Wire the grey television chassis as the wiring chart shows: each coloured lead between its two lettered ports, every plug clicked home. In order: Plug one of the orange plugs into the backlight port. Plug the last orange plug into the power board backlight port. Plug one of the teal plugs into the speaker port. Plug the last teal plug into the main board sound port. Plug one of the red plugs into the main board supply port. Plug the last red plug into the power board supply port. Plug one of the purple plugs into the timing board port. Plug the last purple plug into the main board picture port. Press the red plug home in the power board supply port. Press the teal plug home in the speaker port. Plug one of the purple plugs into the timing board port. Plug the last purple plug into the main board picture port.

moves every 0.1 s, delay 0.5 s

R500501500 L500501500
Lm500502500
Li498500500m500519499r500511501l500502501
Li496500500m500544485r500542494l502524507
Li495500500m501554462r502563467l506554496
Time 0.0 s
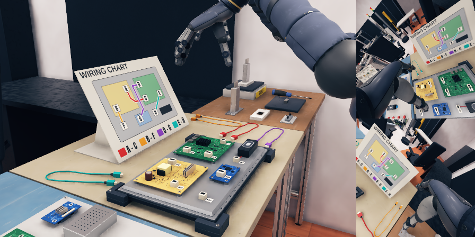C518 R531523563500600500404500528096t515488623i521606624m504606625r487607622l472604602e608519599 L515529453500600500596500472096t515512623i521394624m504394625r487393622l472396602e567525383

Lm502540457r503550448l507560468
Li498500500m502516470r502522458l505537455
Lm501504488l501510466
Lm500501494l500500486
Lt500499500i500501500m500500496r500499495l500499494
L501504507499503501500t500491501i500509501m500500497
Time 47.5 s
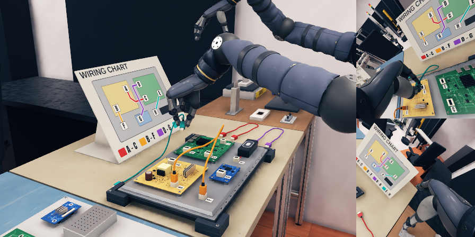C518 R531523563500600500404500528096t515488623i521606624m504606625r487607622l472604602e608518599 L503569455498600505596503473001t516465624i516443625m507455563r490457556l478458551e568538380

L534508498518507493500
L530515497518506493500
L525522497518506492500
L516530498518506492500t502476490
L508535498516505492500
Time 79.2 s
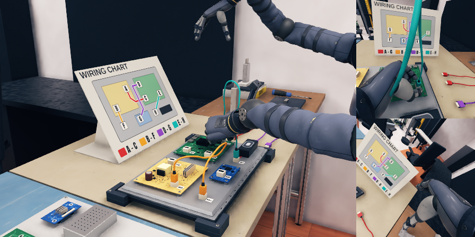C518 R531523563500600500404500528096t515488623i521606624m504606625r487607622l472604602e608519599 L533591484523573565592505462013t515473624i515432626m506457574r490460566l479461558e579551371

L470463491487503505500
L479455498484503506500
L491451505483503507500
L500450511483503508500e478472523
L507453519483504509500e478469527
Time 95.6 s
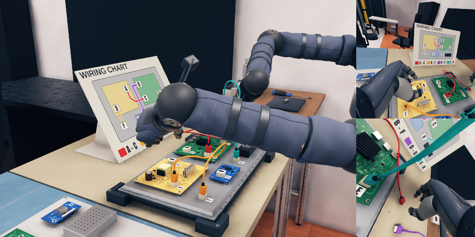C518 R546595514527591531424500565018t515524625i515569626m506544574r490540566l479539560e583529555 L491568428534568565589500454017t515476625i515430626m507457574r490460566l479461559e574555376

hold
L500501500
R500501501
R500502501
hold
hold
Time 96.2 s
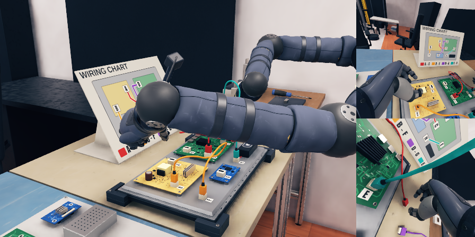C518 R545597513526591531424500565018t515524625i515569626m506544574r490540566l479539560e582532553 L485566422534568565589500454017t515476625i515430626m507457574r490460566l479461559e567551384

hold
R500508498e499510498
R500515496500499499500e499520498 Le500499500
R500519497e500524499
R500518498e501522500
R500512500e501512501
Re500502500
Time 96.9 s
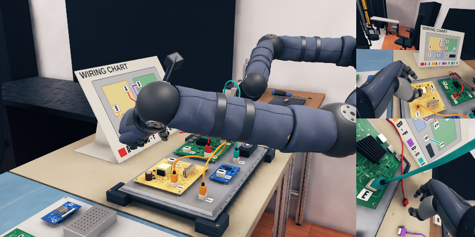C518 R545597513526591531424500565018t515524625i515569626m506544574r490540566l479539560e582532554 L485566422534568565589500454017t515476625i515430626m507457574r490460566l479461559e567551384

hold
Rt501506500i500496500
Rt501507500i500495500
Rt500507500i500494500
Rt500506500i500494500
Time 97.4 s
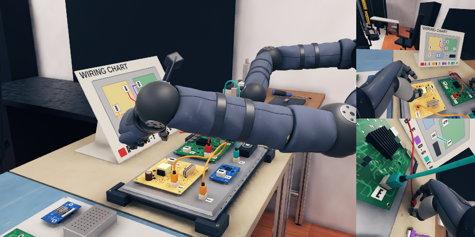C518 R545604512527591531423500564018t515523625i515569625m506544574r490540566l479539560e583543553 L485566422534568565589500454017t515476625i515430626m507457574r490460566l479461559e567551384

Rt500506500i500494500
Rt501506500i501493500
Rt501505498i501494498
Rt502514495i503485495m500500498r500500498l500501498
R501502500500500500500t502522491i504477490m500500497r500500497l501500497
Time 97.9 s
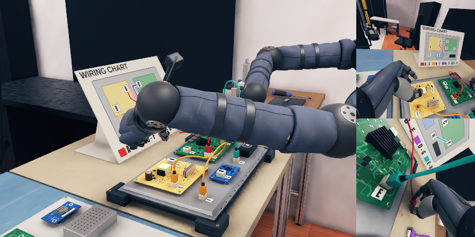C518 R545604512527591531423500564009t515530625i515564626m506544574r490540566l479539560e582543553 L485566422534568565589500454017t515476625i515430626m507457574r490460566l479461559e567551384

Rt503525490i504476490m500500497r500500497l501500497
Rt503521492i504480492m500500497r500500497l501501497
Rt503518494i502483493m500500497r500500497l501500497
Rt506519493i499480492m500500497r500500497l500500498
Rt507522492i501478491m500500497r500500497l500500498
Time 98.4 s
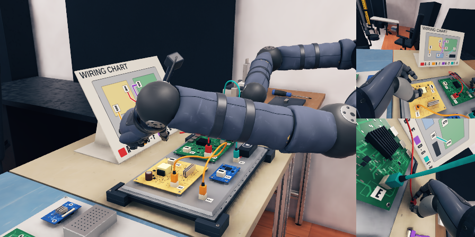C518 R545604512526591531423500564004t515533624i516561626m506544573r490540565l479539558e582543553 L485566422534568565589500454017t515476625i515430626m507457574r490460566l479461559e567551384

Rt508524491i503478491m500500497l500500498
Rt507521492i504481492m500500497r500501497l500501498
Rt506518494i503483494m500500497
Rt505520492i500481492m500500497l500501499
R500495500t506524490i502478490m500501498r499501499l500501499
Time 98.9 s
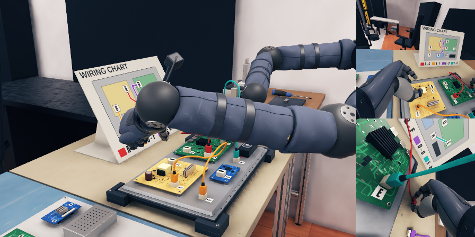C518 R545604512526591532423500564003t512534624i516560625m506544568r490540560l479539554e582543553 L485566422534568565589500454017t515476625i515430626m507457574r490460566l479461559e567551384

R501480501499500501500t505521492i503481492
R503463505496499503500t503514496i501488496m500501499r499501499l500501499e501473516
R506453509492498507500t503511497i498490497r500501499e506454525
R507448511490498509500t503512496i500489496r500502499e512441530
R506447510489498509500e518438527
